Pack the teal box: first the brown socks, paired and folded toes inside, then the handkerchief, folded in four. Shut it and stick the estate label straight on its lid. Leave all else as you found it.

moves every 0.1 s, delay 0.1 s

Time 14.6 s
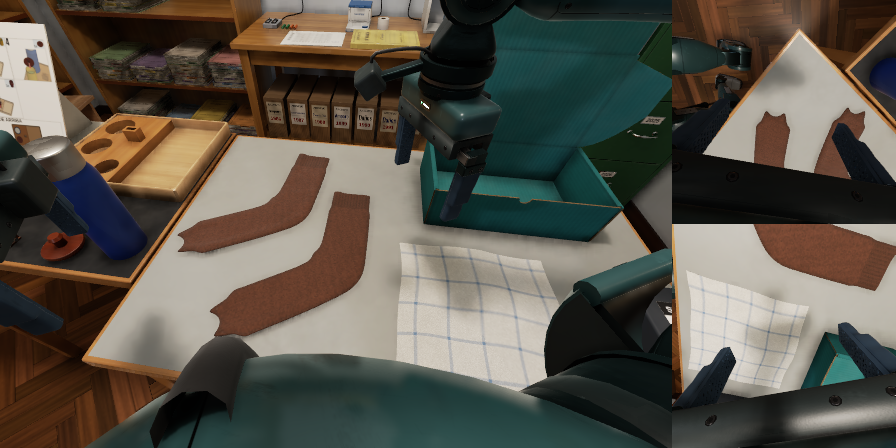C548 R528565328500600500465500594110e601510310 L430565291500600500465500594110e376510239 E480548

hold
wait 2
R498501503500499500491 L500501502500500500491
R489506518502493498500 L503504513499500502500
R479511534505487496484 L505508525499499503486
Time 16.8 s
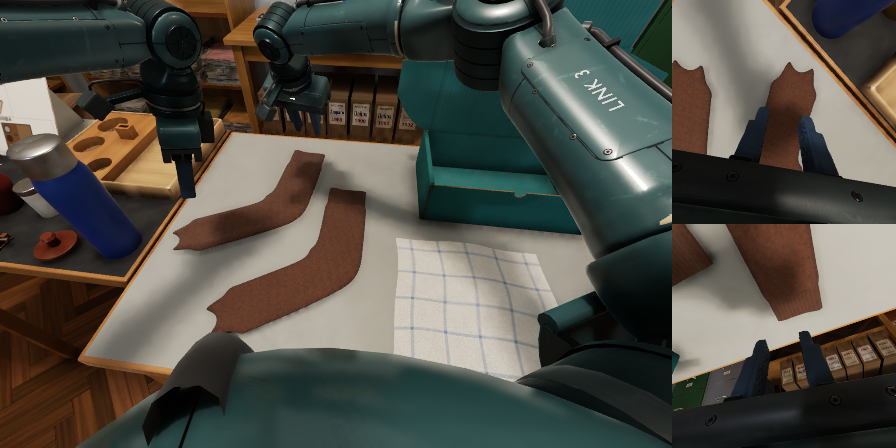C548 R484587398509592538404498527032e537523331 L440581341478597490459500591032e413516284 E480549

R489524516503494499500 L492531507500500501500
R494526509502497500500 L489536501e497515502
R497529504 L486540496500500501500
R500528502 L486539494
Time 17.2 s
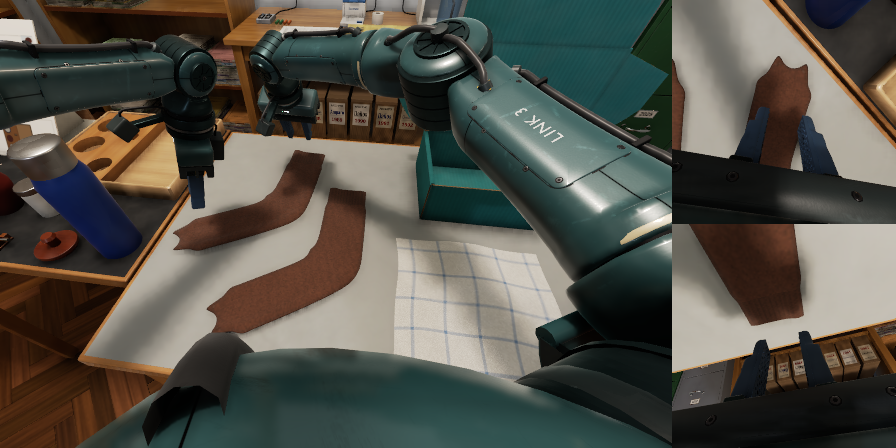C548 R480596405508590542402500518032e528533330 L437594345476596489458500591032e416523287 E480549

R499518500 L491525496
R500506500 L496509499
hold
hold
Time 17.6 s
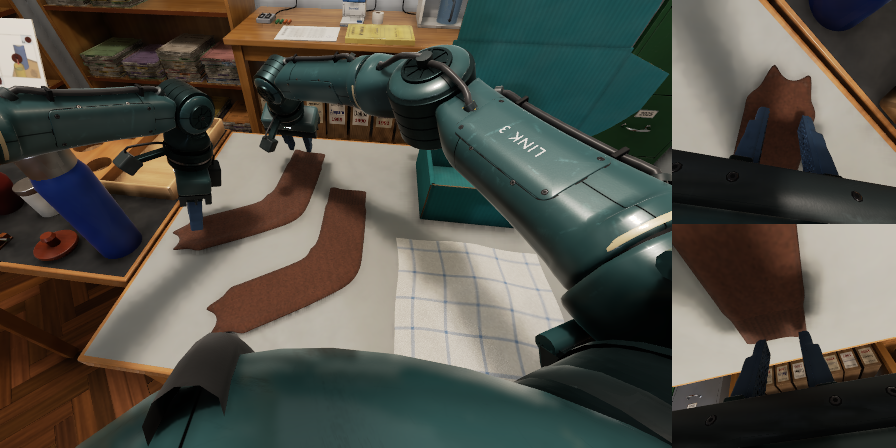C548 R479604405507590543402500518032e527538330 L433604343476596489458500591032e413528286 E480549

hold
R502502499499501500500 L500501499
R503504498498501500500 L500503499
R503506498497502500500 L500505499500501500500
R503505498497502501500 L500505499
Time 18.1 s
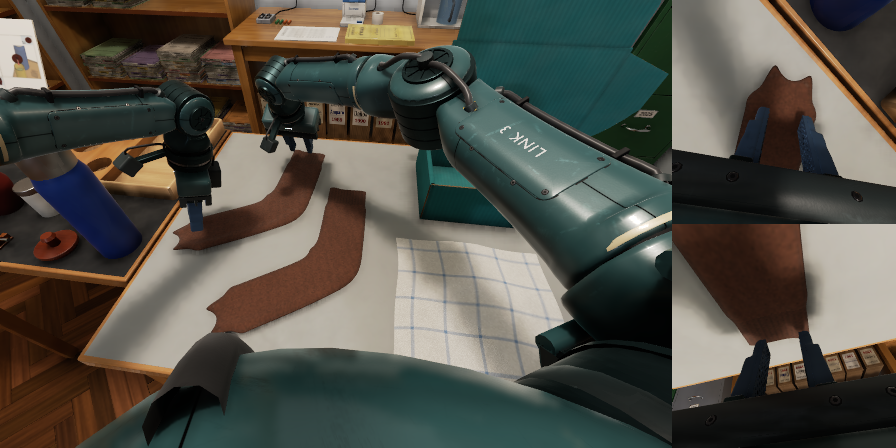C548 R480605405508591541402500519032e527539330 L433605343476596489458500591032e413529286 E480549

R503505498497502501500 L500505499
R504505498497502500500 L499505499
R503506497497502500500 L499505499
R503505498497502501500 L499505499501501500500
